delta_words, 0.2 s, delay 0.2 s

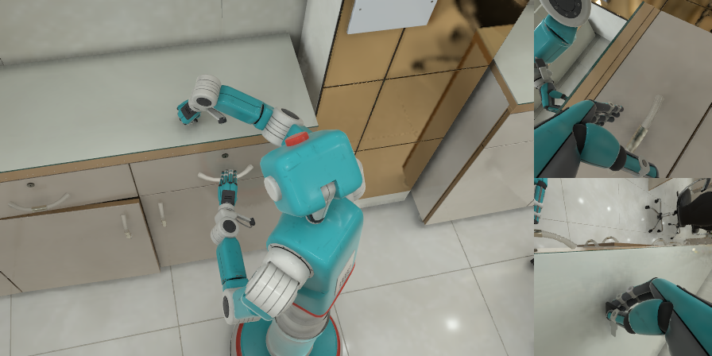R -113 1147 827, 14 83 53, -81 41 -43, 1, tips 10 25 83, 14 36 83, 3 34 83, -8 32 79, -18 31 72. L -9 1300 712, 0 70 72, -6 72 -70, 63, tips 10 8 81, 14 -69 82, 3 -70 83, -9 -70 81, -19 -69 68. Camera 1368, 6 87 49, 100 -7 0

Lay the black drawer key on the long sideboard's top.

R up 1 open 23t500488499i504512500m500513500r500515500l500516500 L right 0t500500500r500500500
